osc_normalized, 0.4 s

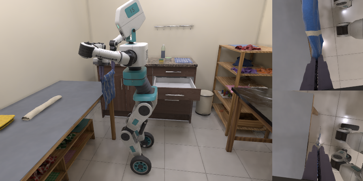R 303 -170 971, 7 0 -100, -100 0 -7, 3. L 301 152 972, 7 0 -100, -100 0 -7, 3. Base. Camera -221 1416 1351, 17 -92 -35, -99 -17 -2

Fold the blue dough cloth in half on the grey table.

[0.122, 0.000, -0.311, -0.001, -0.045, -0.001, 0.92, 0.125, -0.002, -0.312, 0.003, -0.036, 0.000, 0.91, 0.000, 0.000, 0.000]
